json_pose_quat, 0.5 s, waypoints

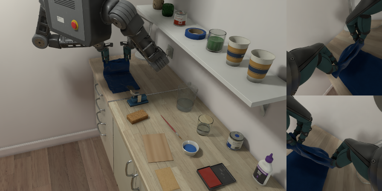R 425 50 118, -4 1 -100, 58 81 -1, 0, tips 15 37 125, 21 50 126, 4 50 126, -13 47 122. L 310 126 115, 6 -12 -99, -80 -59 2, 6, tips 15 -37 123, 21 -51 125, 4 -66 125, -13 -53 122. Base. Camera -846 -1006 958, 67 47 -57, 60 -80 6
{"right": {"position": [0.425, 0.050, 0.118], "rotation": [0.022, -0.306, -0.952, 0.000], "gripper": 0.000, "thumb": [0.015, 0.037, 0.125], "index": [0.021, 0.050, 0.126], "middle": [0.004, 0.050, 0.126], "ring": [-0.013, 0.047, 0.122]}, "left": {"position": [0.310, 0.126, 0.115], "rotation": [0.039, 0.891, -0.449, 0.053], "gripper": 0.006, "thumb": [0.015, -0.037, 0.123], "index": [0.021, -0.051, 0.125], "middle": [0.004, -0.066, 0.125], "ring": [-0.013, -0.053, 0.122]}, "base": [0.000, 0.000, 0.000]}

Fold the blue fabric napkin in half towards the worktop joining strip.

{"right": {"position": [0.388, -0.017, 0.108], "rotation": [0.027, -0.284, -0.958, 0.009], "gripper": 0.001, "thumb": [0.016, 0.052, 0.120], "index": [0.020, 0.041, 0.122], "middle": [0.004, 0.047, 0.124]}, "left": {"position": [0.272, 0.059, 0.105], "rotation": [0.038, 0.898, -0.435, 0.052], "gripper": 0.000, "thumb": [0.016, -0.041, 0.122], "index": [0.020, -0.046, 0.124]}}
